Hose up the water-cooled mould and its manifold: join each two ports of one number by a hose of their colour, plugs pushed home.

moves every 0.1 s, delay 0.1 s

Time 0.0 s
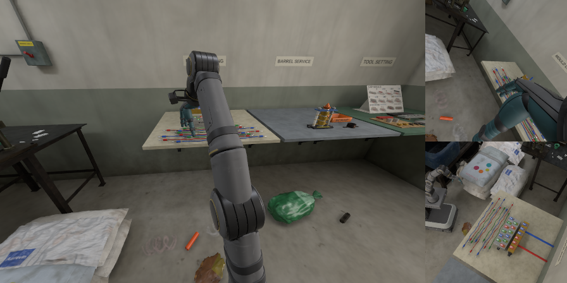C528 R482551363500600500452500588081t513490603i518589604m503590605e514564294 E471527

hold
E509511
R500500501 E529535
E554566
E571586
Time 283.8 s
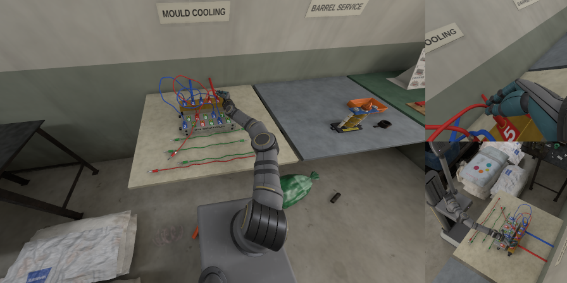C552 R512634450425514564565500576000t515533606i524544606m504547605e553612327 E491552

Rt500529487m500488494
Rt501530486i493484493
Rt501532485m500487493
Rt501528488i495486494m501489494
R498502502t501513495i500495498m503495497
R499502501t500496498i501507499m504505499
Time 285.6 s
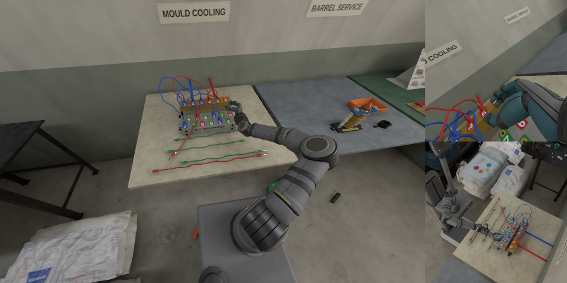C552 R526630412425514565566500576022t513522604i520556605m505556605e583591304 E491552

R498497457500493485500
R488499472500491480500
R482500482500491478500
R480500488500491478500
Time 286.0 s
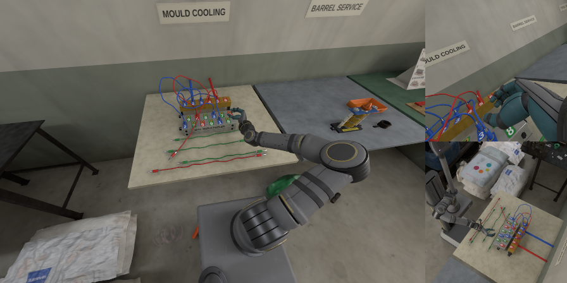C552 R527629395424526560560490579022t513522604i520556605m505556605e586581292 E491552

R480501491500491478500
R479501492500491478500
R478501493499491478500
R478501492499491478500
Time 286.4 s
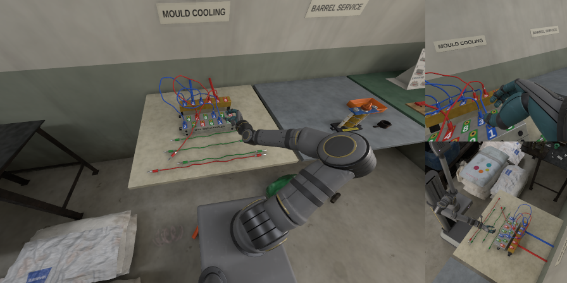C552 R520630391428545552547476585022t513522604i520556605m505556605e578571292 E491552

R477502492500490479500
R476502491500490479500
R475502491500489479500
R473503490500489479500
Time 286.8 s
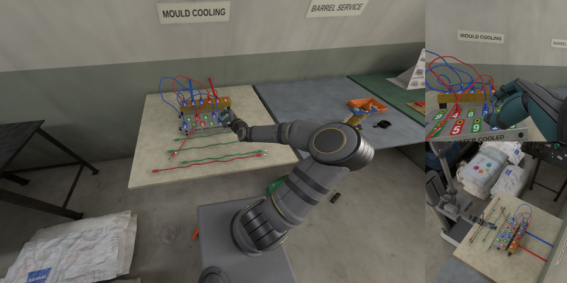C552 R513631388436563545529466589022t513522604i520556605m505556605e568564291 E491552

R472503490500488479500
R471504489500488480500
R470504488500487481500
R467505487500486481500
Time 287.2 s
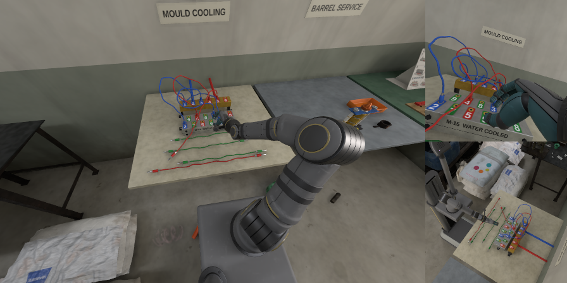C552 R504632384448577537508461592022t513522604i520556605m505556605e558558290 E491552

R466506487500485482500
R464507486499484482500
R463509485499483483500
R462510485498482484500
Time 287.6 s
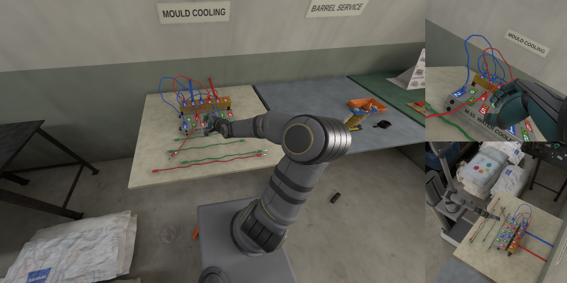C552 R493635378461587529483462591022t513522604i520556605m505556605e549555290 E491552

R461513484498482486500
R461515484497481487500
R460517483496480488500
R460519483496479489500
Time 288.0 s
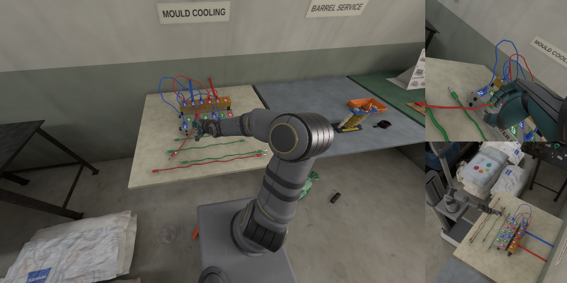C552 R481639372472594520458470585022t513522604i520556605m505556605e543556292 E491552

R460521482495479490500
R461523482495479491500
R462524482495479491500
R462526482495479492500
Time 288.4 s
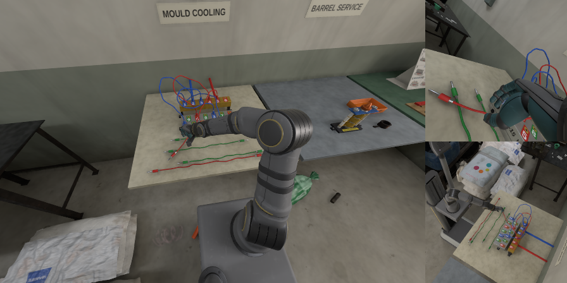C552 R467646366481598509435481573022t513522604i520556605m505556605e539559299 E491552

R462528483494478493500
R465527484494480494500
R471524487495482495500
R479517490497487497500
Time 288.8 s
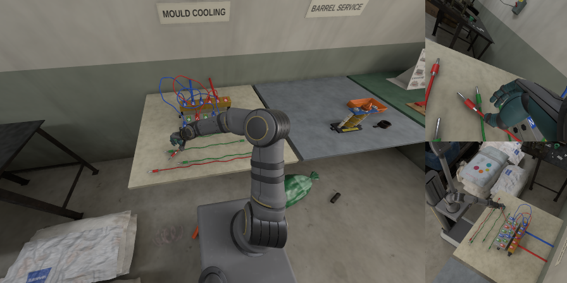C552 R455655359489599498417492555022t513522604i520556605m505556605e535567309 E491552

R487510495
R494504498499497500500
hold
hold
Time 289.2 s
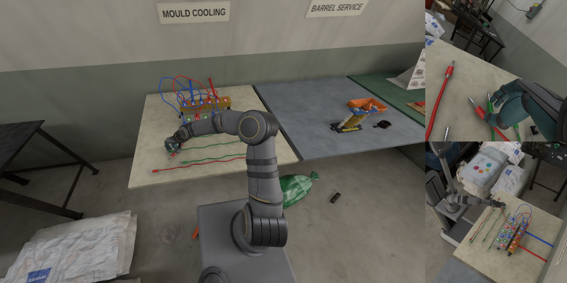C552 R449660356492600494411496545022t513522604i520556605m505556605e533572314 E491552

R500500502500500500500
hold
hold
R499513502
R498525502500499499500
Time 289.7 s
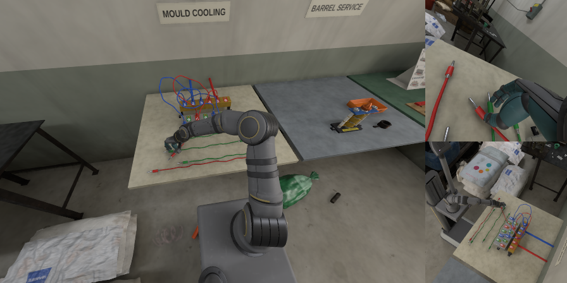C552 R449660356492600494411496545022t513522604i520556605m505556605e533573314 E491552

R498532502
R498528501
R499519501
hold
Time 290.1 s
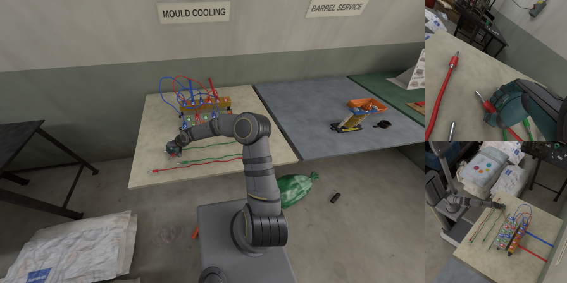C552 R448669356493600494410496544021t513522604i520556605m505555604e531577317 E491552

R501507502500500500500
Rm500501501
hold
R500507501m500501501
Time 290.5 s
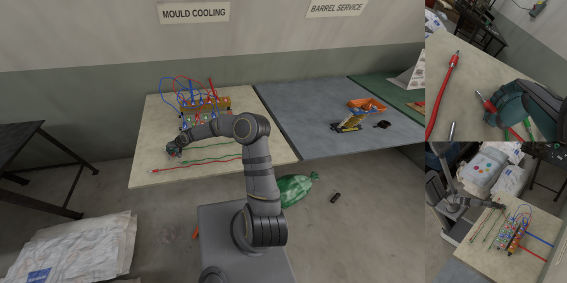C552 R448669357493600495410496544021t514522604i520556605m505556605e530578318 E491552

hold
Rt499507499i500496499m500497499
Rt500515496i499492498m500493497
Rt501523492i499489497m500489496
Rt501522492i499491497
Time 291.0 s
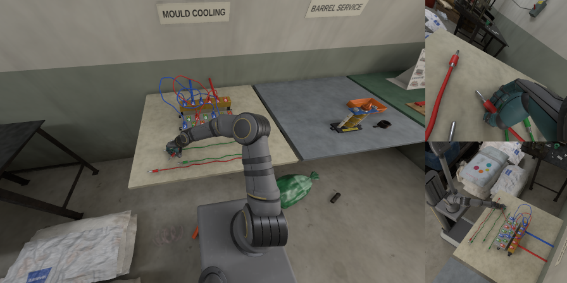C552 R448669357493600494410496544017t514524604i520553604m505553604e530578318 E491552

Rt501517494i499491497m499493498
hold
Ri499490497m499493497
Rt502517494m500492497
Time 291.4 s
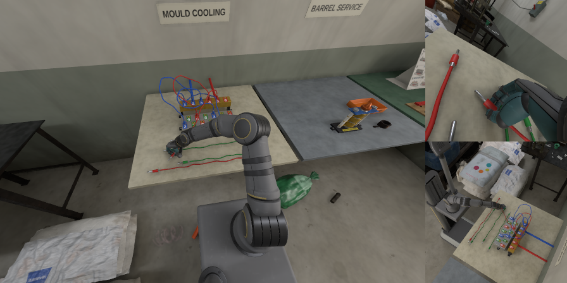C552 R448669357493600495410496544008t514529602i520551604m505550603e530578318 E491552

R500504501t502518494
R501496502
R502486504
R504472507
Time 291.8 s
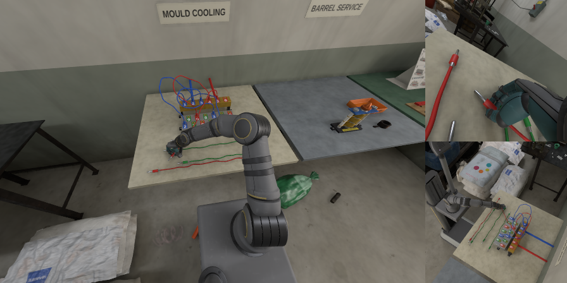C552 R449669357493600494410496544008t514530603i520551604m505550604e531578318 E491552

R505464508
R503472507t501515494i498491497m499493497
R501485504t500511496i498493498m499494498
hold
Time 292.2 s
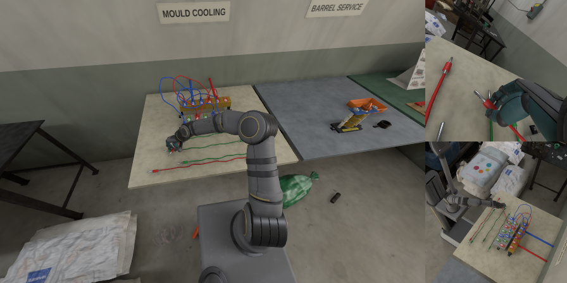C552 R450659359493600495410496544008t514530603i520551604m505550604e534574315 E491552

hold
Rm500494497
hold
hold
